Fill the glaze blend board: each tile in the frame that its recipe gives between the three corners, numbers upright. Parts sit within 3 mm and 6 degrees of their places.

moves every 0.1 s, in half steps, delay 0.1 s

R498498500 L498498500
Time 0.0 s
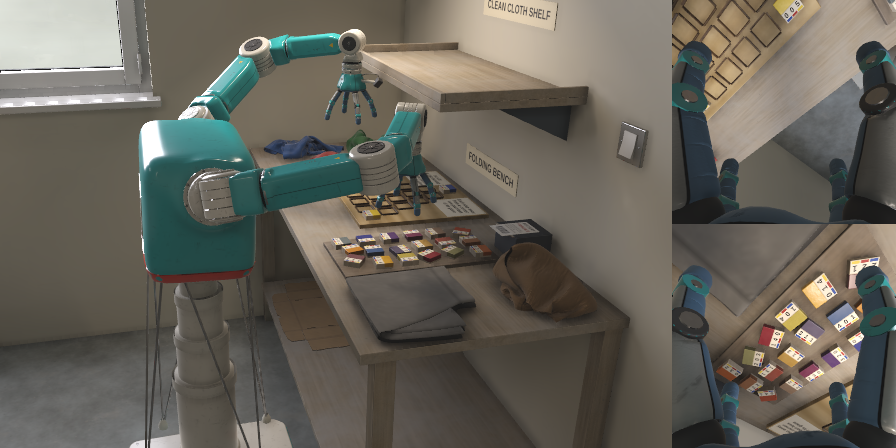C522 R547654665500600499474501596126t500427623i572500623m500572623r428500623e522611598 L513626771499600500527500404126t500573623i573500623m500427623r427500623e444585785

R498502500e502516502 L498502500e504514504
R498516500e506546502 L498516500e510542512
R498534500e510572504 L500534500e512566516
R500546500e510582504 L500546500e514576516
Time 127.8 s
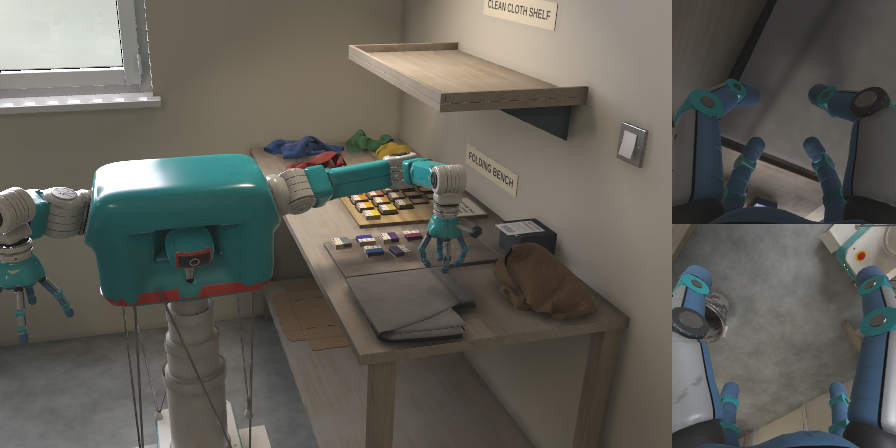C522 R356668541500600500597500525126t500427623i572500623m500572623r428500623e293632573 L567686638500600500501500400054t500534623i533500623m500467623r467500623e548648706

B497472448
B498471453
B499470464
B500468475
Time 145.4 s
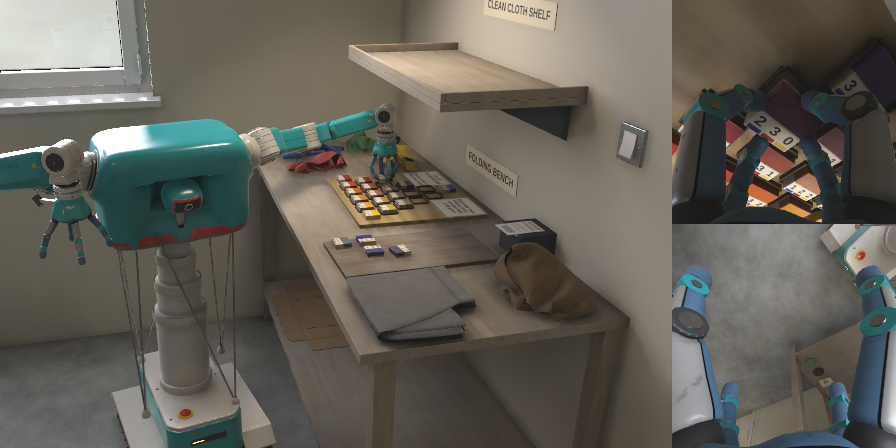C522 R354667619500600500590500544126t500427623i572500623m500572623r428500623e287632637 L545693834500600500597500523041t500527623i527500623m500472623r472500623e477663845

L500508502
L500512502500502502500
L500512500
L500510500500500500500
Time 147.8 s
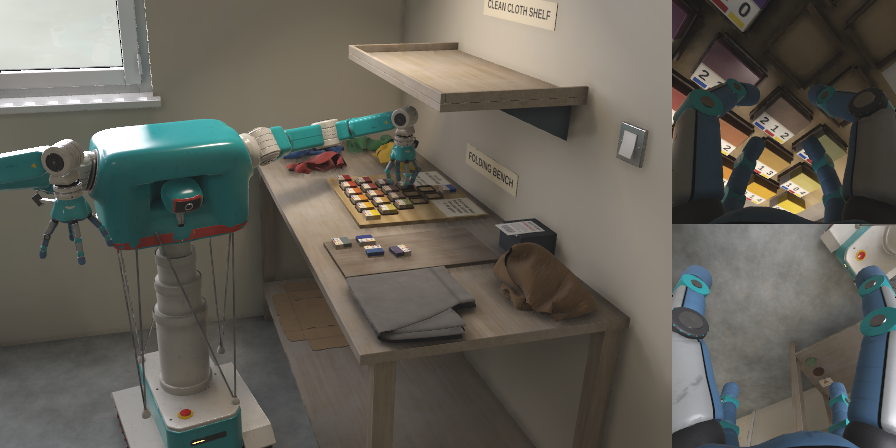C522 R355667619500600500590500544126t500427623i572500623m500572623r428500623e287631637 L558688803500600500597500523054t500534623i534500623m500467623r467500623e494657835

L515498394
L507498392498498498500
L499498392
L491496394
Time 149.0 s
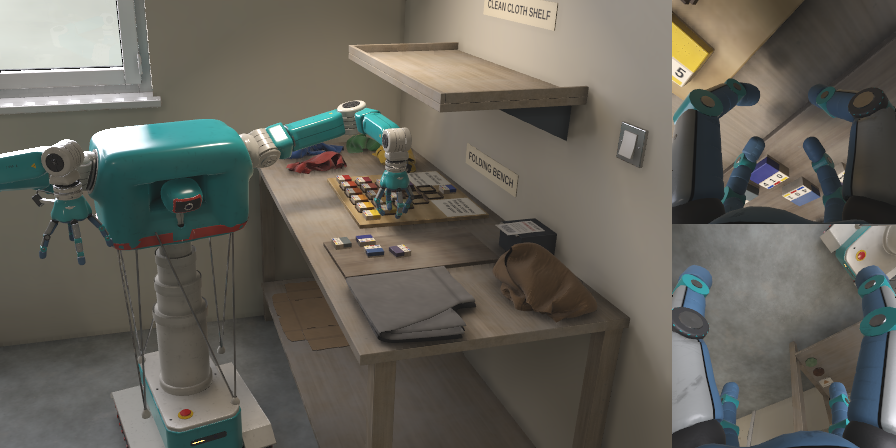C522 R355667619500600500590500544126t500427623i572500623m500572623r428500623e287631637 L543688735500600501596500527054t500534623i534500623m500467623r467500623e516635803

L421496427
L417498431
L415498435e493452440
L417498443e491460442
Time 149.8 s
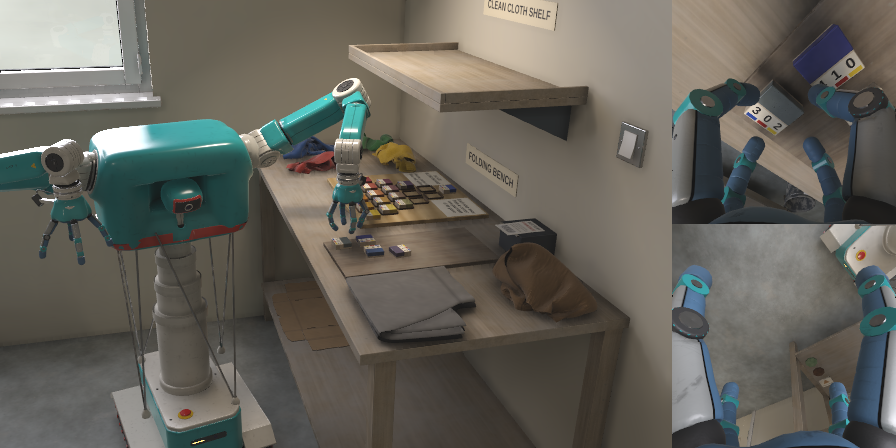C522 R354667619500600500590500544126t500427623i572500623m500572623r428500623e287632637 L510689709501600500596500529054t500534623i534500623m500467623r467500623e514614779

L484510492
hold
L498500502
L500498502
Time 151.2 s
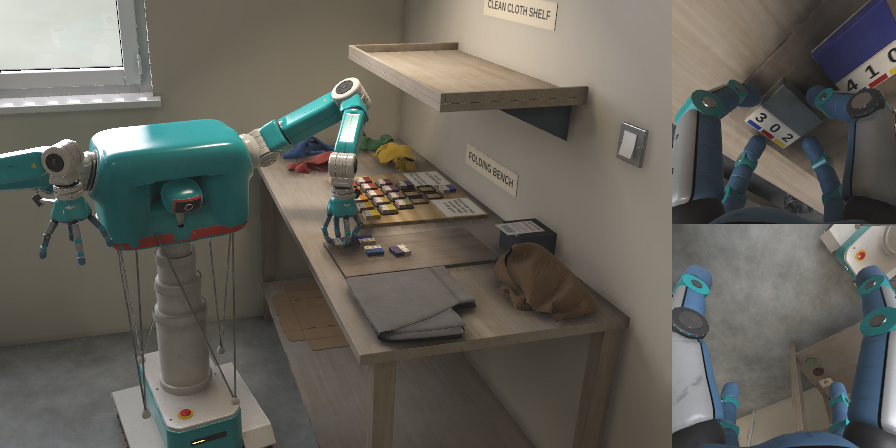C522 R355667619500600500590500544126t500427623i572500623m500572623r428500623e287632637 L507698707500600500595500530048t500531623i531500623m500469623r469500623e513613772

Lt500495500i495500500m500501500r505500500
Lt500499500i499500500m500502500r501500500
Lt500496498i493500498m500508497r506500498
L498496500t500492497i488500496m500514495r512500496
L498482500t500489496i484500494m500517493r516500494
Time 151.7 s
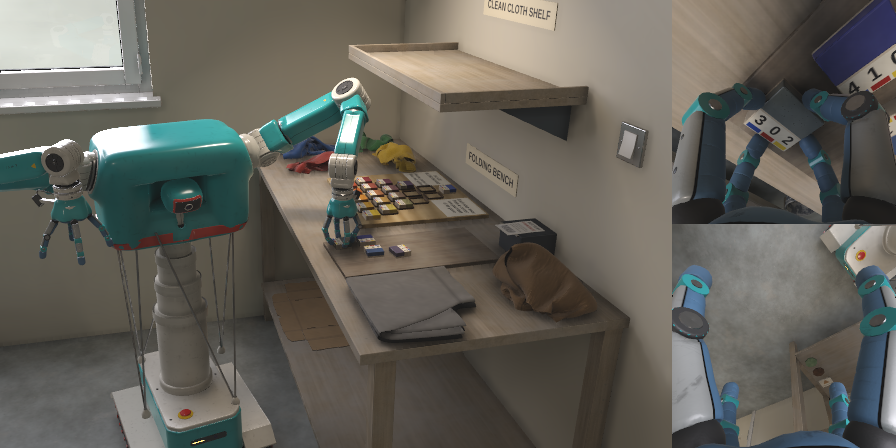C522 R355668619500600500590500544126t500427623i572500623m500572623r428500623e287632637 L507699707500600500595500530043t500528623i528500623m500472623r472500623e513613771

L500464502t500489496
L504454510m500516494
L512454518
L524466532
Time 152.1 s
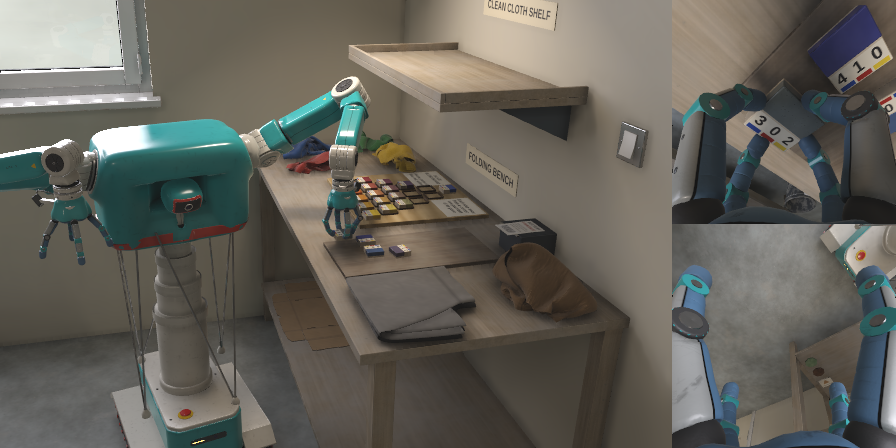C522 R355668619500600500590500544126t500427623i572500623m500572623r428500623e287632637 L508692708500600500595500530041t500527623i527500623m500473623r473500623e513612775

L535478548
L545490566500502498500
L553496579
L559498585
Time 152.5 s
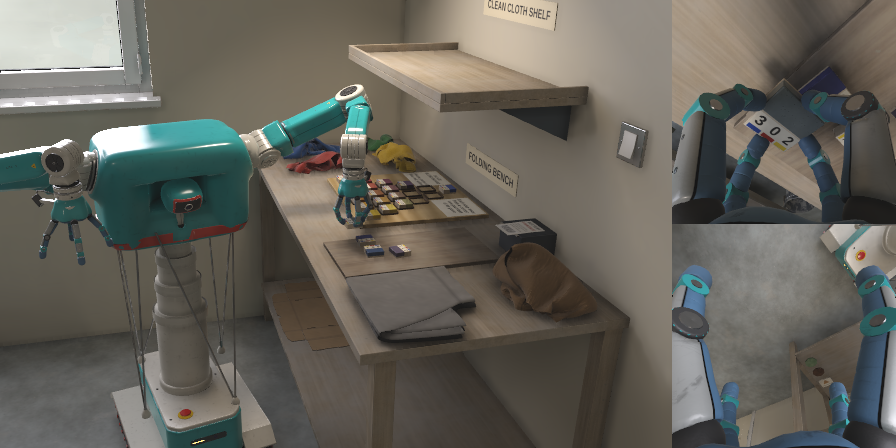C522 R355668619500600500590500544126t500427623i572500623m500572623r428500623e287632637 L516688720500600500596500529041t500527623i527500623m500473623r473500623e516620789

L559498585500502500500e497594580
L559498583
L559498585
L559498583502502500500
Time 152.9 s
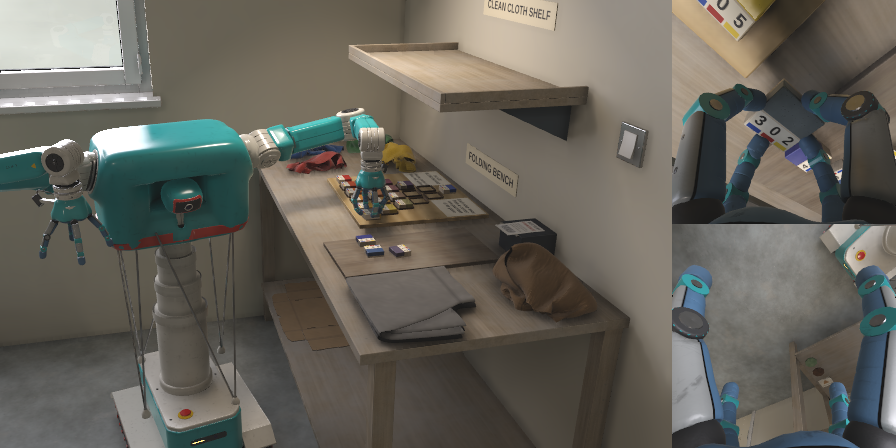C522 R354668619500600500590500544126t500427623i572500623m500572623r428500623e287632637 L529688738500600499596500528041t500527623i527500623m500473623r473500623e515641807

L559498583e476542546
L559496583502502498500e474518542
L557496583e474508538
L557498583500502500500e476496532
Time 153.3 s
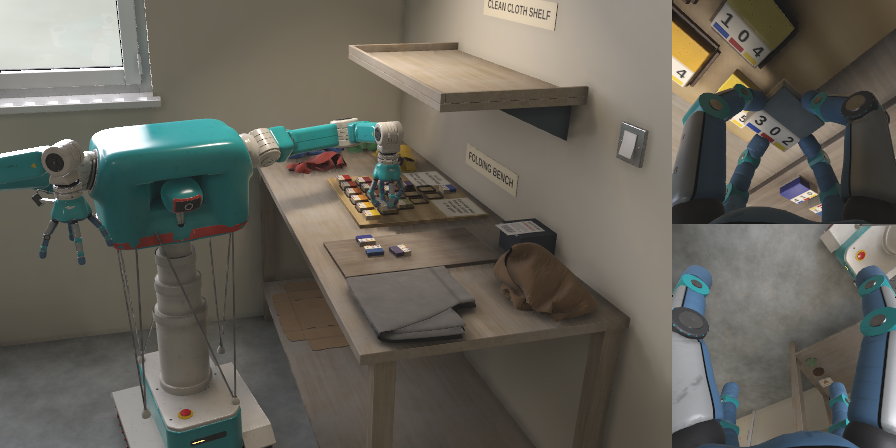C522 R355667619500600500590500544126t500427623i572500623m500572623r428500623e287631637 L542688757500600500596500526041t500527623i527500623m500473623r473500623e510651818

L559498583500502500500e478492528
L559496583e484496520
L557496583500502498500
L557498583
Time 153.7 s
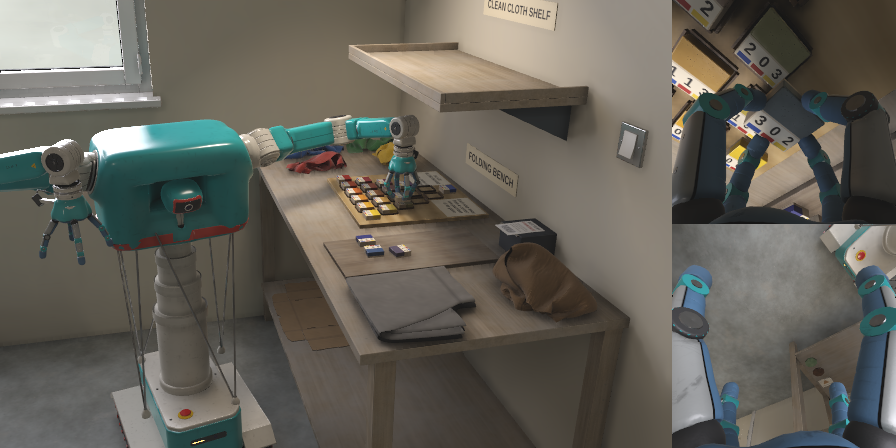C522 R354667619500600500590500544126t500427623i572500623m500572623r428500623e287632637 L555688775500600500597500525041t500527623i527500623m500473623r473500623e505650824

L557498579502502498500
L549500569
L539504556500502500500
L528512538500502500500
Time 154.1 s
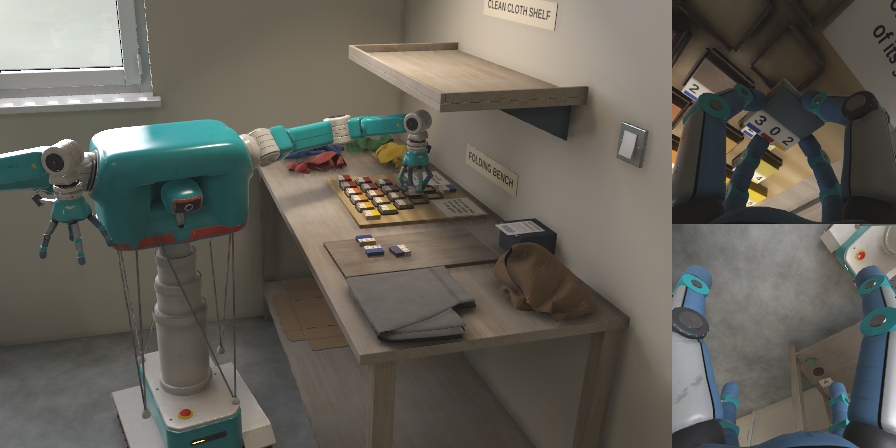C522 R355667619500600500590500544126t500427623i572500623m500572623r428500623e287632637 L567689791500600500597500524041t500527623i527500623m500473623r473500623e505651825

L518516522
L508516510
L502514504
L500508502
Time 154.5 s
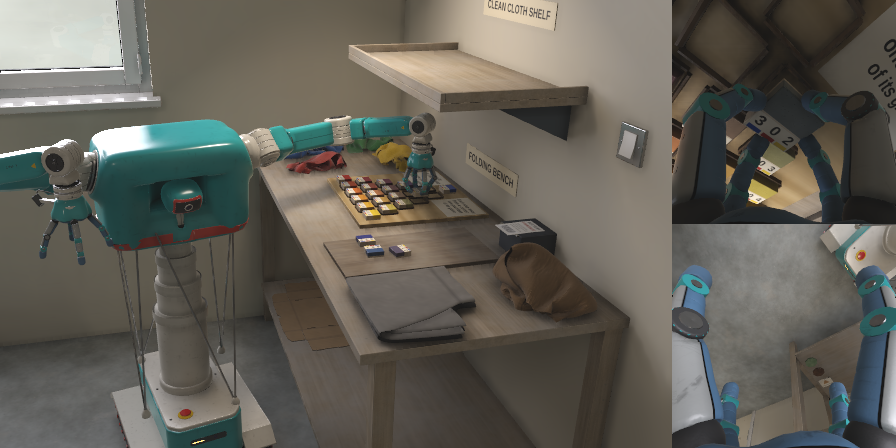C522 R355667619500600500590500544126t500427623i572500623m500572623r428500623e287632637 L570692796500600500597500523041t500527623i527500623m500473623r473500623e505651824

hold
hold
hold
L500502500
L500508500
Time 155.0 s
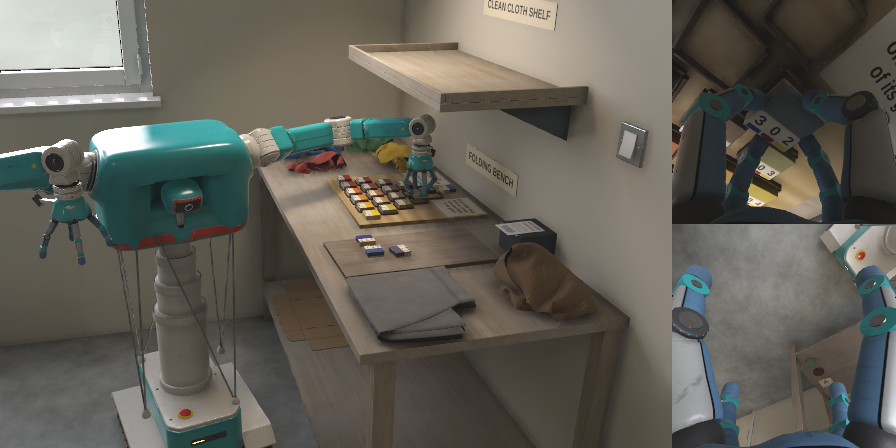C522 R354667619500600500590500544126t500427623i572500623m500572623r428500623e287632637 L570693796500600500597500523041t500527623i527500623m500473623r473500623e505652825

L500512500
L500512500
L500510500i485500494m500515495
L500506500
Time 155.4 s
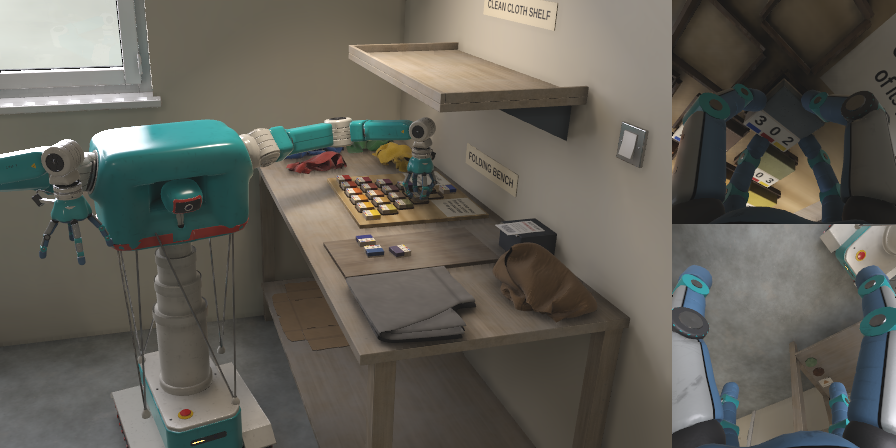C522 R355667619500600500590500544126t500427623i572500623m500572623r428500623e287632637 L571697796500600500597500523041t500527623i527500623m500473623r473500623e505653825

hold
hold
hold
L498498502t500495499i492500498m500508498r508500498
L498500502t500501500i499500500m500501500r501500500
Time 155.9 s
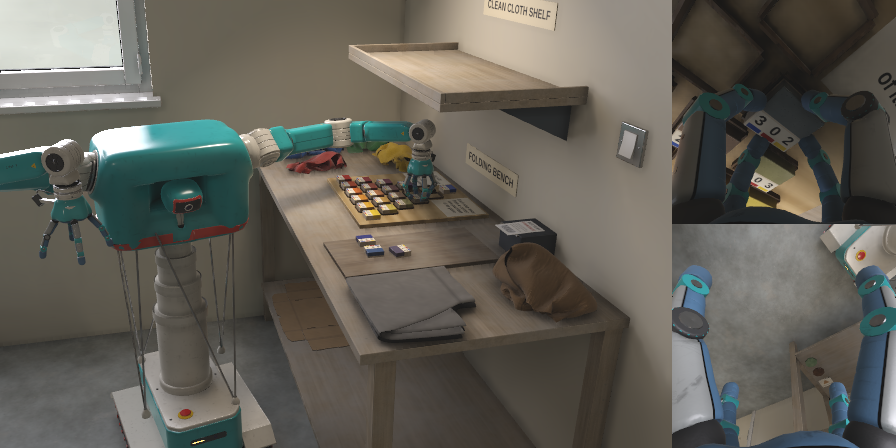C522 R355667619500600500590500544126t500427623i572500623m500572623r428500623e287632637 L571697796500600500597500523041t500527623i527500623m500473623r473500623e505653825

L500498500t500502500i501500500m500499500r499500500
L500494500t500503500i503500500m500497500r497500500
L500482500t500503500i504500500m500496500r496500500
L498470498t500504500i504500500m500495500r496500500
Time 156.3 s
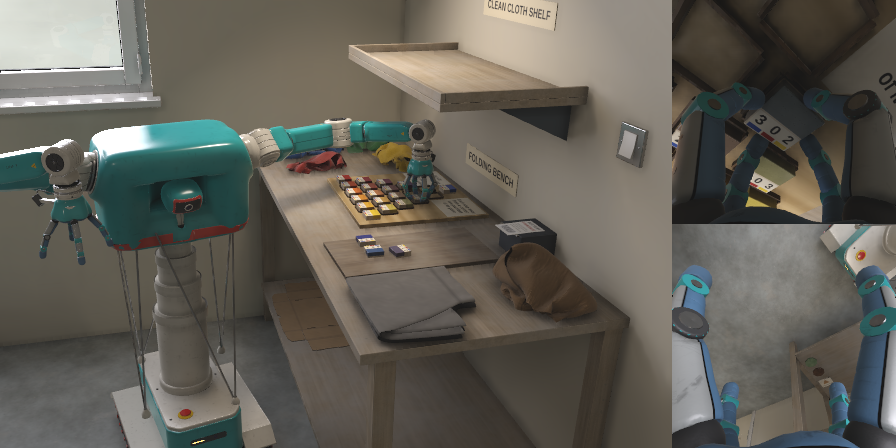C522 R355667619500600500590500544126t500427623i572500623m500572623r428500623e287632637 L571697796500600500597500524046t500530623i529500623m500471624r471500623e505653825

L490464486
L480464472r498500500
L471472450
L463482432
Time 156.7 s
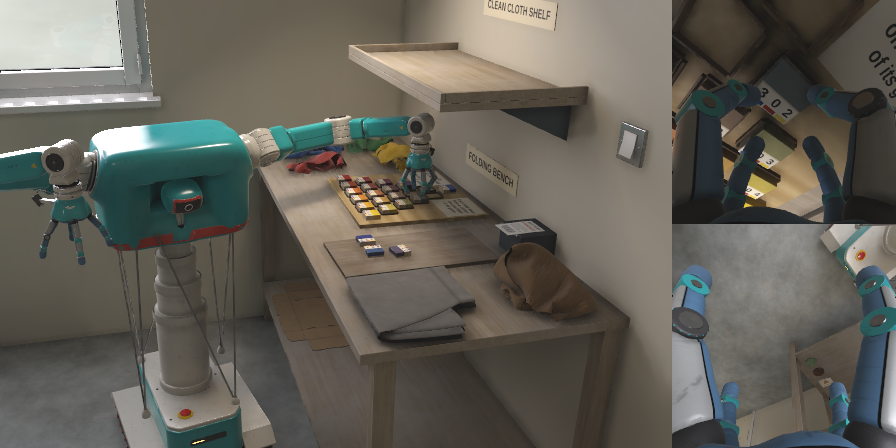C522 R354667619500600500590500544126t500427623i572500623m500572623r428500623e287632637 L568691792500600500597500523054t500534623i533500623m500467624r467500623e505651824

L457490422i501500500
L453494415
L451498413
L451498413500498500500
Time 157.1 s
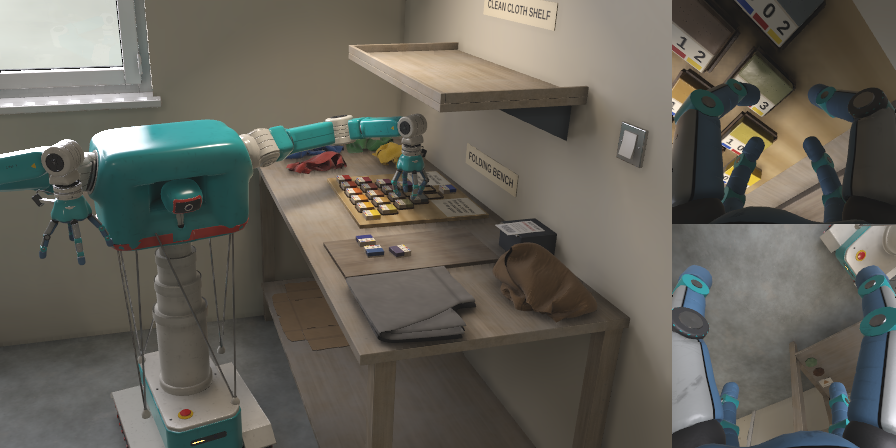C522 R354667619500600500590500544126t500427623i572500623m500572623r428500623e287632637 L559688775500600500597500523054t500534623i534500623m500466624r467500623e507650823

L451498415
L449498415
L451496413e520466464
L451496413e520458458
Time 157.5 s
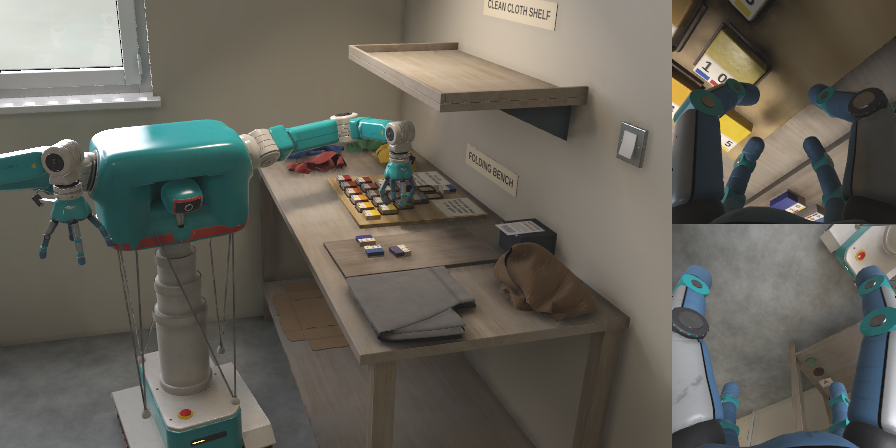C522 R355667619500600500590500544126t500427623i572500623m500572623r428500623e287632637 L548689756501600501597499524054t500534623i534500623m500466624r467500623e511646817

L451498413498498502500e521454450
L451498415e519450442
L451496415e515442434
L451496415
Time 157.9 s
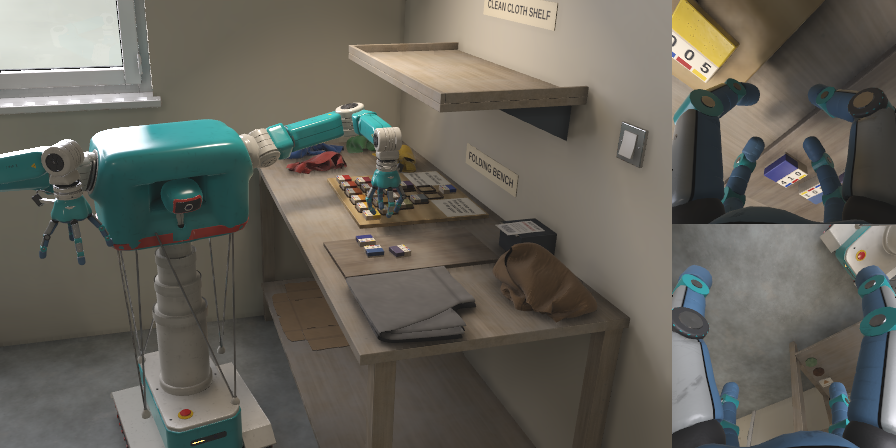C522 R355667619500600500590500544126t500427623i572500623m500572623r428500623e287632637 L538689737500600500597500525054t500534623i534500623m500466624r467500623e515636805

L455498420
L459500428498498500500
L467504442
L474508458
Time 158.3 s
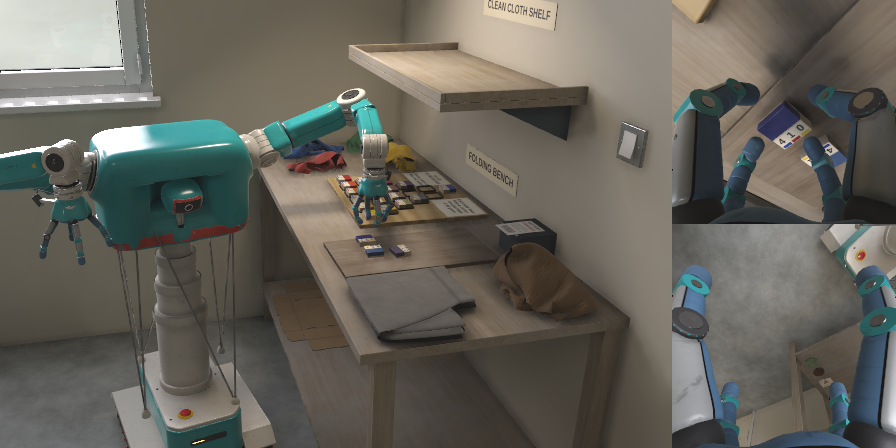C522 R354668619500600500590500544126t500427623i572500623m500572623r428500623e287632637 L527689717500600500597500526054t500534623i534500623m500466624r467500623e516620786

L484510476
L492510488500500500500
L496506496
hold
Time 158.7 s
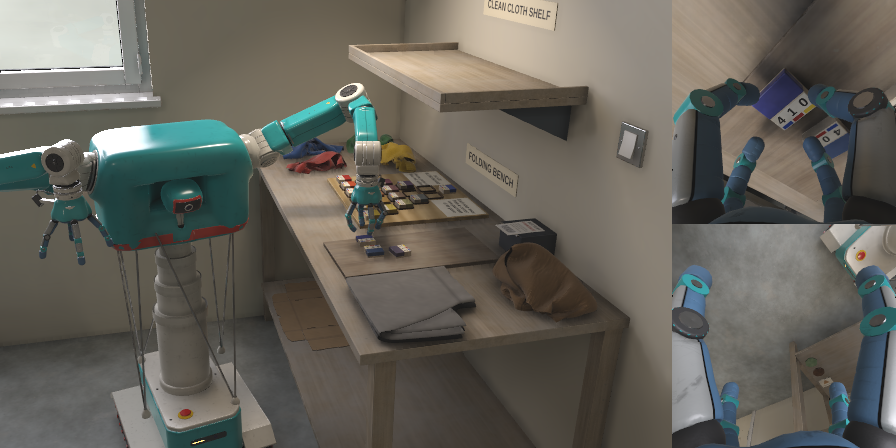C522 R355667619500600500590500544126t500427623i572500623m500572623r428500623e287632637 L524691712500600500597500526054t500534623i534500623m500466624r467500623e516618781

hold
hold
L502510500
L502522500
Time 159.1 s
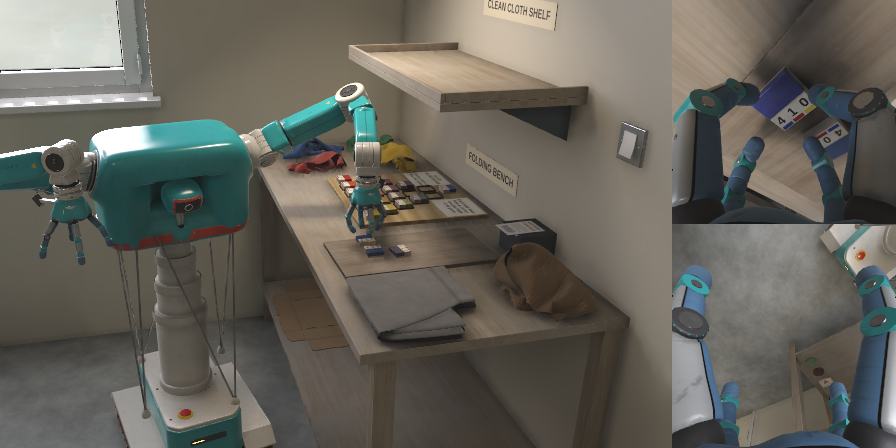C522 R354667619500600500590500544126t500427623i572500623m500572623r428500623e287632637 L524692712500600500596500526054t500534623i534500623m500466624r467500623e516618781

L502526502
L500524502t500495500i495500500m500505500r505500500
L500516502i494500500m500506500r506500500
L500508502t500495500
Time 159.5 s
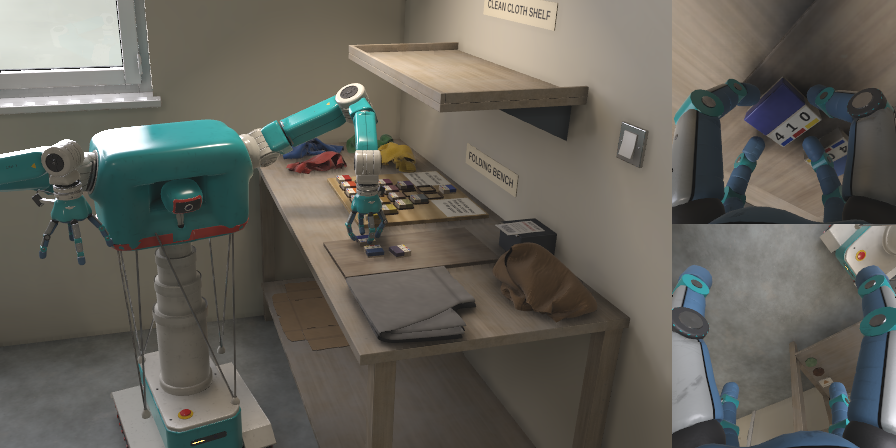C522 R355667619500600500590500544126t500427623i572500623m500572623r428500623e287632637 L524698712500600500597500526051t500532623i532500624m500468624r468500623e516618779

L500502500t500495500i494500500m500506500r506500500
Lt500499499i498500499m500502499r502500499
Lt500496498i492500497m500508497r507500497
Lt500492497i487500495m500513495r513500495
L498496502t500489496i484500494m500516494r516500494
L498480502
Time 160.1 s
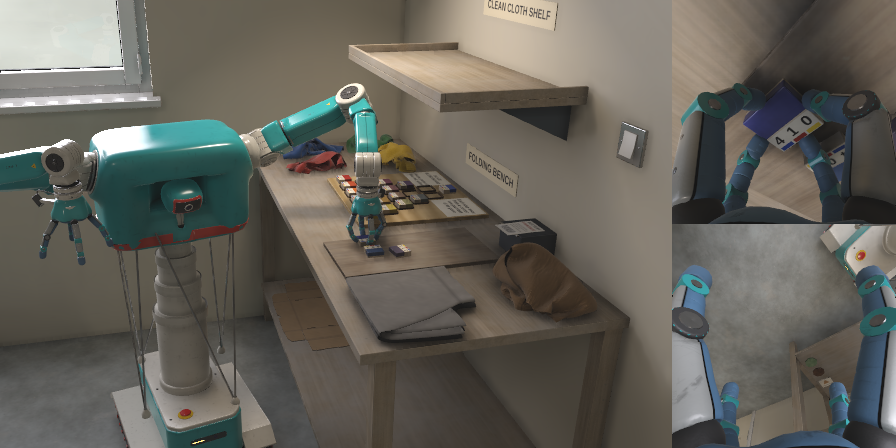C522 R355668619500600500590500544126t500427623i572500623m500572623r428500623e287632637 L524699712500600500596500526042t500527623i528500623m500472623r473500623e516618778

L500464502
L504454510500504500500
L510454520500508500500
L518466538500516500500
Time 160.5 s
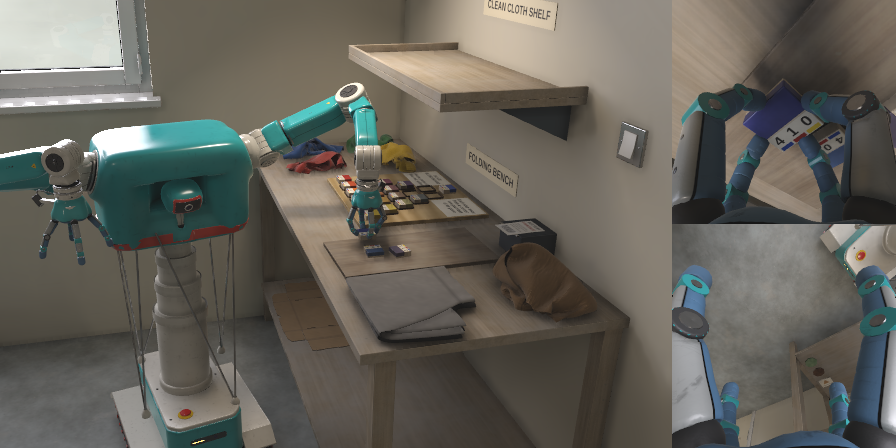C522 R355668619500600500590500544126t500427623i572500623m500572623r428500623e287632637 L525693712500600500597500525041t500527622i528500623m500473623r473500623e516618781

L527478558500524500500
L537490578500530500500
L543496590500536500500e497570584
L545498594500538500500e489568580
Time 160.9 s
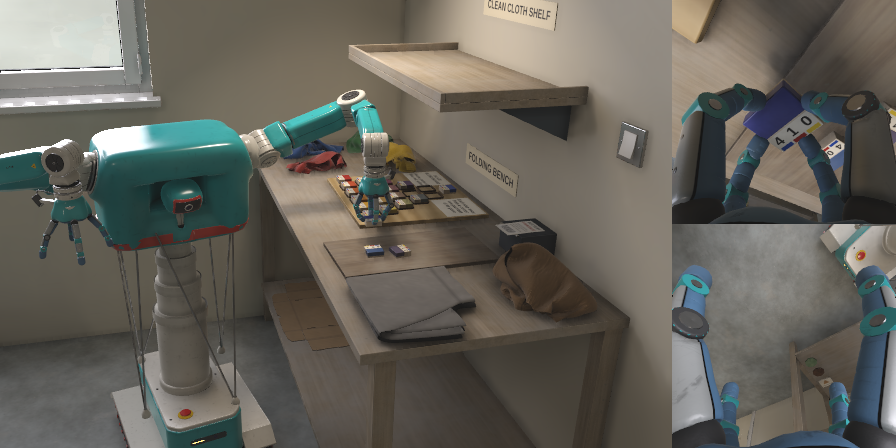C522 R355668619500600500590500544126t500427623i572500623m500572623r428500623e287632637 L531688724500600500600500509041t500527622i528500623m500473623r473500623e517627795

L547498597502538498500e483568574
L547498595500540498500
L547498595500540500500
L547496595502538500500
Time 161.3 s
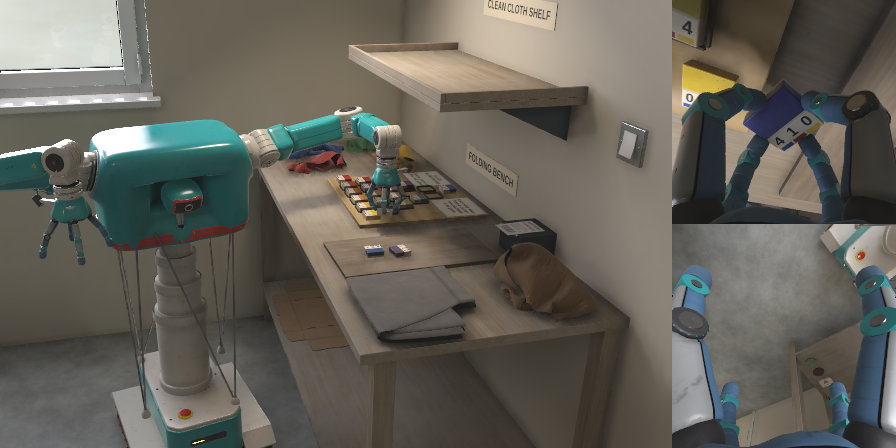C522 R355668619500600500590500544126t500427623i572500623m500572623r428500623e287632637 L541688745500600499598500479041t500527622i528500623m500473623r473500623e513643812

L547498595502538498500
L547498595502540498500
L547498597502540500500
L545498594500540500500e478506528
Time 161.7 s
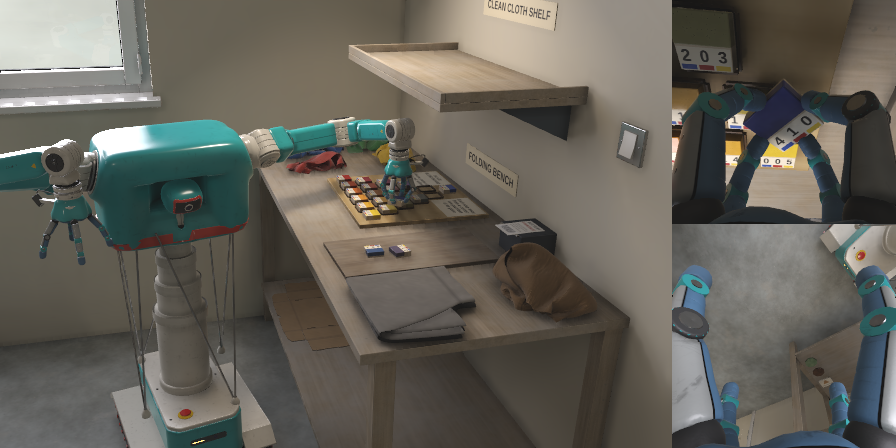C522 R355667619500600500590500544126t500427623i572500623m500572623r428500623e287632637 L553688769500600500586500448041t500527622i528500623m500473623r473500623e506653823

L545498594500540498500e482502522
L547498595500540498500
L547500595502540500500
L547496595502540500500
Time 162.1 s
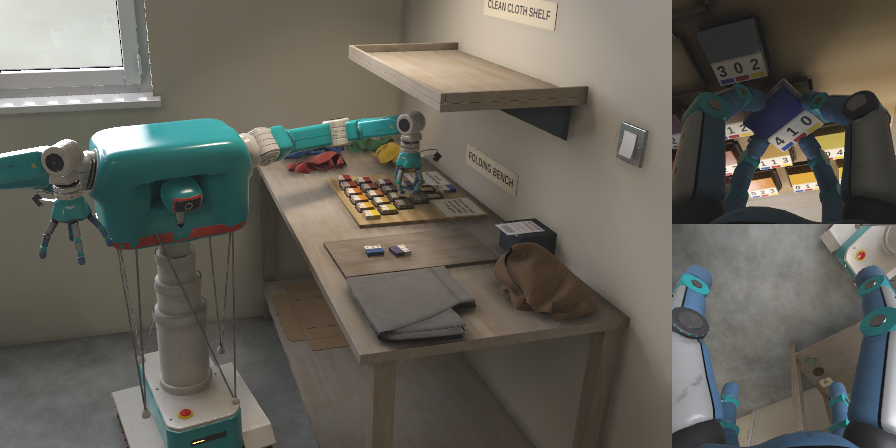C522 R354668619500600500590500544126t500427623i572500623m500572623r428500623e287631637 L562688788500600499570500428041t500527622i528500623m500473623r473500623e503653826

L547496595500540498500
L547498595500540498500
L547500593502538498500
L539500580502534498500
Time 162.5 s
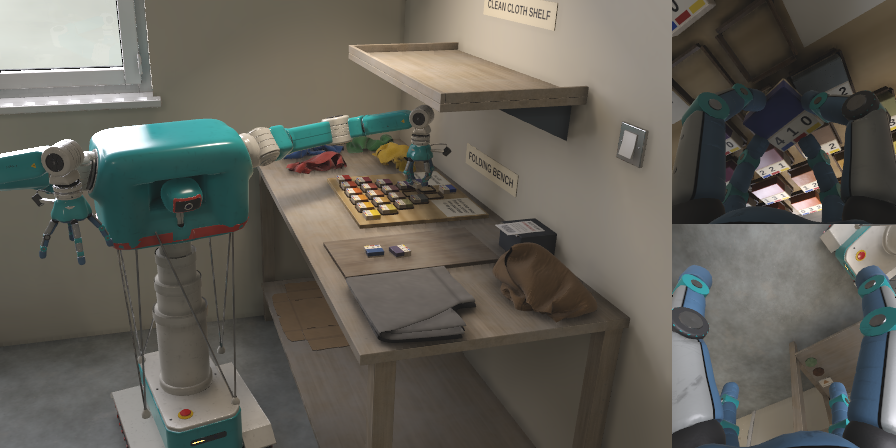C522 R354667619500600500590500544126t500427623i572500623m500572623r428500623e287631637 L572688809500600499545499411041t500527622i528500623m500473623r473500623e504651826

L531504564500528500500
L522510544500520500500
L514516526502512498500
L508518514502506498500
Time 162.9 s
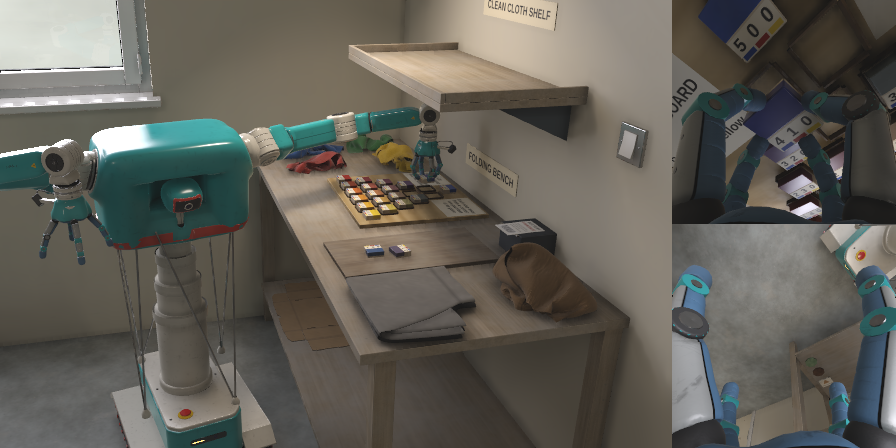C522 R355667619500600500590500544126t500427623i572500623m500572623r428500623e287631637 L579690824500600500525500403041t500527622i528500623m500473623r473500623e508648821

L502514504
L500506500
L500500500
hold
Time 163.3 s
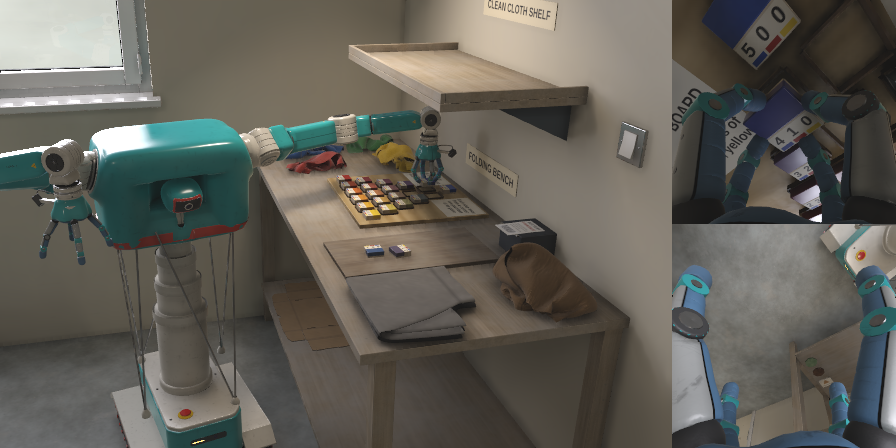C522 R355667619500600500590500544126t500427623i572500623m500572623r428500623e287631637 L580693825500600500523500403041t500527622i528500623m500473623r473500623e508649820

hold
L498504502
L498510502500502500500
L498512502
L498512500
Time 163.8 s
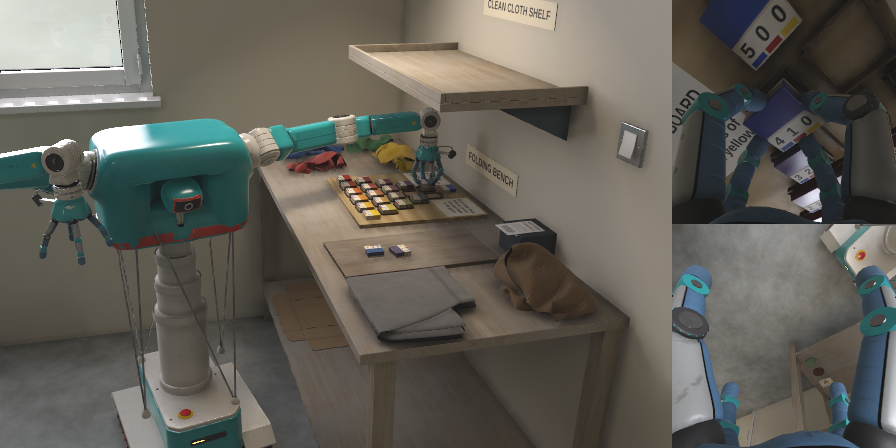C522 R354667619500600500590500544126t500427623i572500623m500572623r428500623e287631637 L580695825500600500523500403041t500527622i528500623m500473623r473500623e508649821

L498510502
L500506502
L500502500
hold
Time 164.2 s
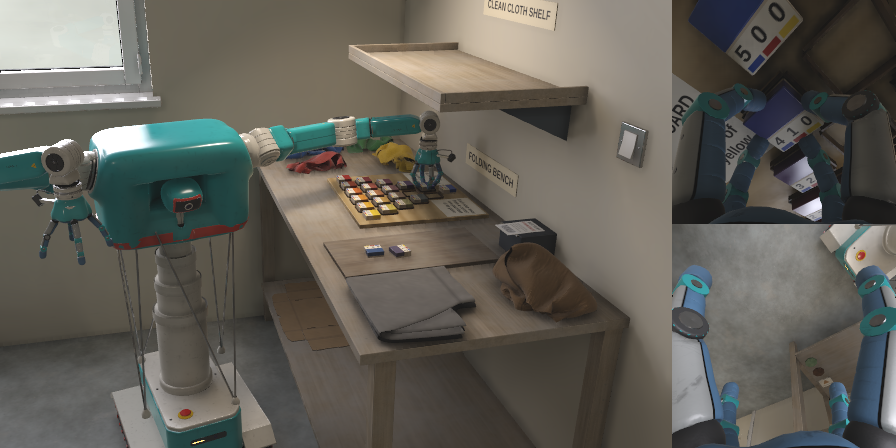C522 R355667619500600500590500544126t500427623i572500623m500572623r428500623e287631637 L580697825500600500522500403041t500527622i528500623m500473623r473500623e508651821

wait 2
L500500502t500495499i492500498m500508498r508500498
Lt500499500i499500500m500501500r501500500
Lt500502500i501500500m500498500r498500500
L498494500t500503500i503500500m500497500r497500500
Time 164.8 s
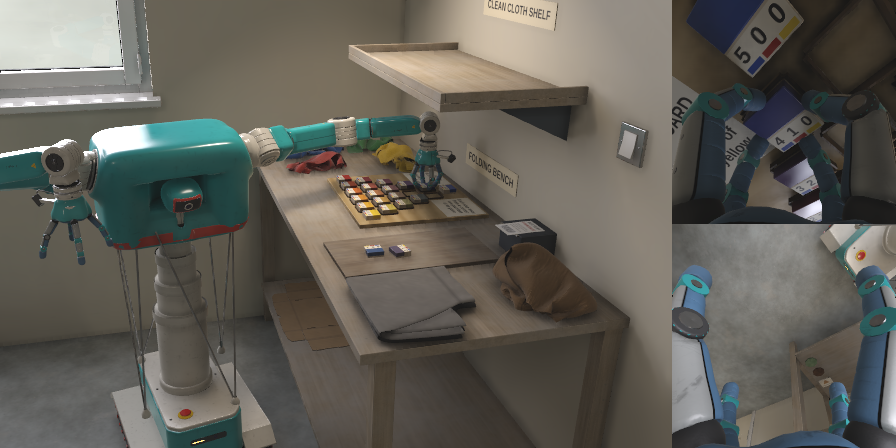C522 R354667619500600500590500544126t500427623i572500623m500572623r428500623e287631637 L580698825500600500522500403043t500528623i529500623m500472623r472500623e508651821

L498482500t500504500i504500500m500496500r496500500
L498470498
L496464484m500497500r497500500
L490464466498498502500t500502500i502500500r498500500
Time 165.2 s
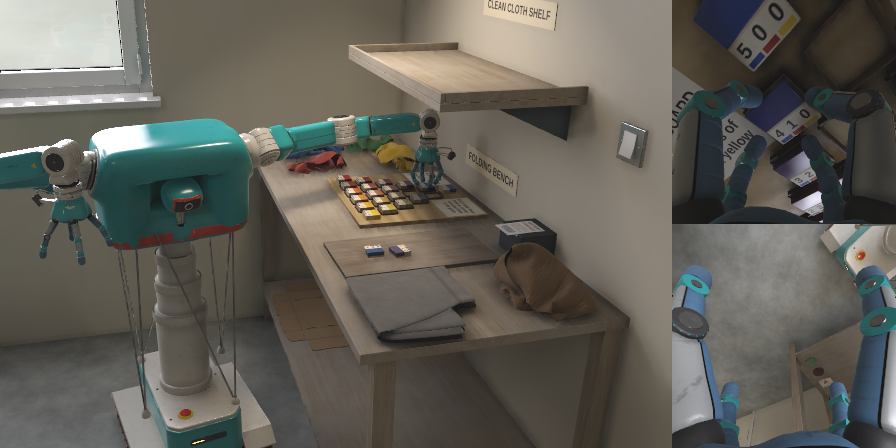C522 R354667619500600500590500544126t500427623i572500623m500572623r428500623e287631637 L580694825500600500522500403050t500532623i532500623m500468623r469500623e508649821

L485472442r498500500
L479482422500496500500
L475490410
L475494404500496500500
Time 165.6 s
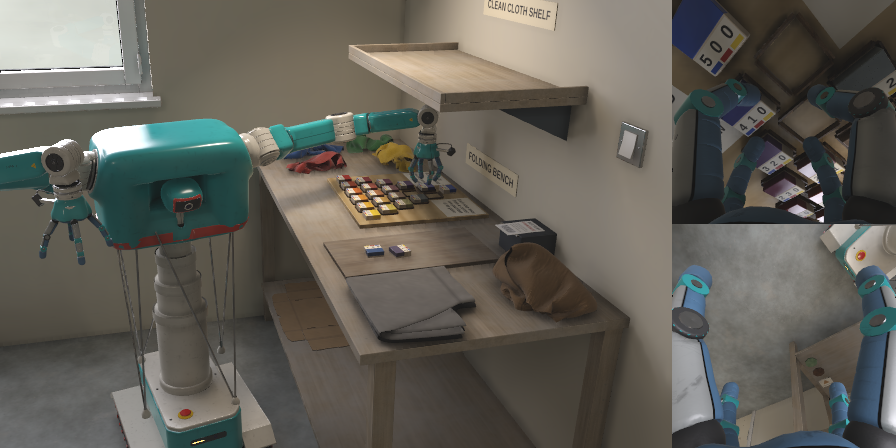C522 R354667619500600500590500544126t500427623i572500623m500572623r428500623e287631637 L577689812500600500524500403053t500533623i533500623m500467623r467500623e506648823

L475496400500496500500e508510490
L473498400498496500500
L473498400498496500500
L473496400500496500500
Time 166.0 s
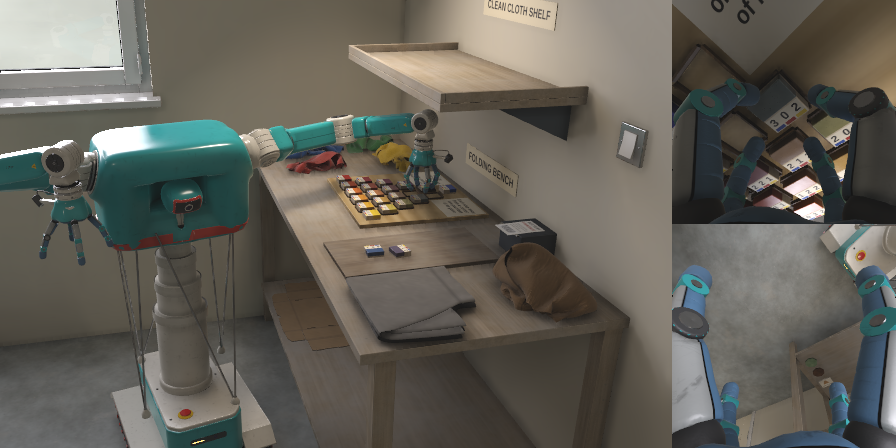C522 R355668619500600500590500544126t500427623i572500623m500572623r428500623e287632637 L571689790500600500527500404054t500533623i534500623m500467623r466500623e507650822

L475496400500496502500
L475496400498496502500
L473496402498496500500
L473498402498496500500
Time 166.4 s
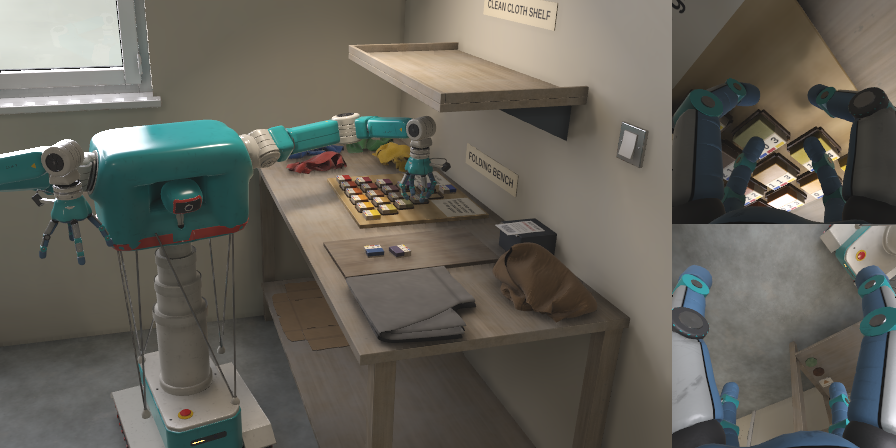C522 R355667619500600500590500544126t500427623i572500623m500572623r428500623e287632637 L566688768500600500530501405054t500533623i534500623m500467623r466500623e512646815

L475498400498496500500
L475496400498496500500
L473496402500496500500
L473496402500496500500
